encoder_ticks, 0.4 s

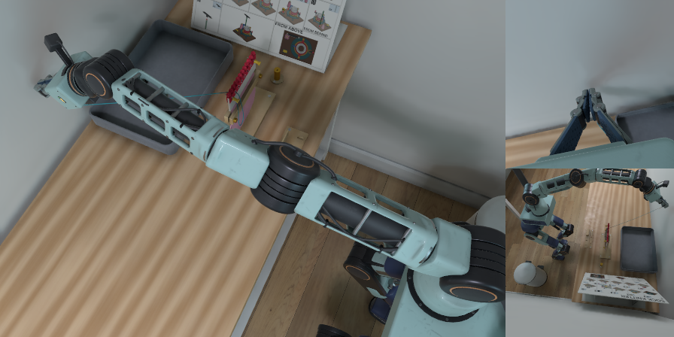R joints -11 69 -51 27 59 40 164, 947 7 1017, 81 0 -59, 1 -100 1, 1. Torso joints 253. Base. Camera 262 346 1825, 22 -39 -89, -90 -44 -3
1925,2832,1472,2350,2715,2505,3914,1,253,0,0,2048

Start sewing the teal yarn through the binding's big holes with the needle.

1928,2834,1474,2345,2717,2503,3913,0,253,0,0,2048
